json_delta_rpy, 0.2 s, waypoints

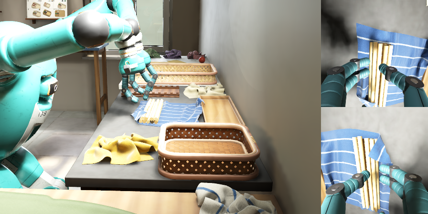R 486 -37 73, 24 -1 -97, -97 4 -24, 18, tips 0 -17 145, 12 18 147, -12 18 146. L 495 94 73, 24 0 -97, 97 -5 24, 17, tips 0 17 144, 12 -17 146, -12 -17 146. Base. Camera 609 -1269 391, -4 96 -27, 100 4 0

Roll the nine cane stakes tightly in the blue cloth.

{"right": {"position": {"x": -15.9, "y": 14.3, "z": -10.8}, "rotation": {"roll": 0.2, "pitch": -4.0, "yaw": -0.5}, "grip": 0.09, "thumb": {"thumb_x": 0.0, "thumb_y": 2.0, "thumb_z": 0.0}, "index": {"index_x": 0.0, "index_y": -1.0, "index_z": 0.0}, "middle": {"middle_x": 0.0, "middle_y": -1.0, "middle_z": 0.0}}, "left": {"position": {"x": -16.4, "y": -0.7, "z": -10.8}, "rotation": {"roll": 0.2, "pitch": -3.5, "yaw": -0.5}, "grip": 0.10, "thumb": {"thumb_x": 0.0, "thumb_y": -4.0, "thumb_z": -1.0}, "index": {"index_x": 0.0, "index_y": 3.0, "index_z": -1.0}, "middle": {"middle_x": 0.0, "middle_y": 3.0, "middle_z": -1.0}}, "base": {"forward": 0.0, "left": 0.1, "turn_left": 0.0}}
